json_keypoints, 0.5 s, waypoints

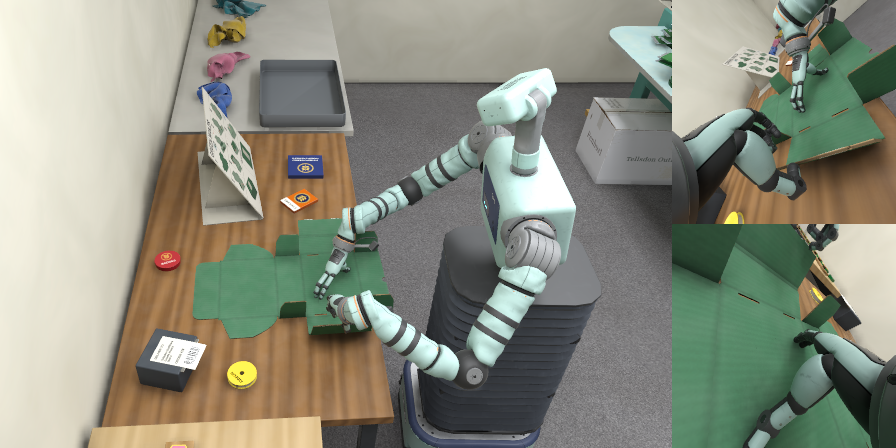R 505 21 -3, 1 1 -100, 59 81 2, 81, tips 13 -32 88, 18 110 90, 3 112 90. L 501 232 90, 7 -12 -99, -52 84 -14, 27, tips 14 -12 90, 13 -68 91, 6 -36 63. Base. Camera 562 1271 1292, -3 -76 -65, -100 0 4
{"right": {"points": [504.1, 20.2, 117.1, 475.9, -19.3, -3.6, 535.1, 62.0, -2.1], "thumb": [13.3, -31.6, 88.3], "index": [17.7, 109.8, 89.7], "middle": [3.3, 112.3, 89.8]}, "left": {"points": [492.1, 245.7, 208.5, 488.5, 251.8, 86.4, 513.1, 211.8, 92.9], "thumb": [13.5, -12.2, 90.2], "index": [12.9, -67.9, 91.5], "middle": [5.5, -36.5, 62.7]}, "base": [0.0, 0.0, 0.000]}

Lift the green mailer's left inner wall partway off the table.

{"right": {"points": [505.7, 21.0, 109.9, 475.7, -20.2, -9.8, 534.7, 61.2, -10.4], "thumb": [12.4, -30.5, 90.3], "index": [17.7, 109.2, 90.2], "middle": [4.4, 105.8, 95.0]}, "left": {"points": [502.1, 159.7, 241.5, 498.3, 165.3, 119.3, 523.1, 125.1, 126.0], "thumb": [14.7, -11.9, 90.0], "index": [12.8, -67.8, 91.4], "middle": [5.6, -36.5, 62.8]}, "base": [0.0, 0.1, 0.000]}
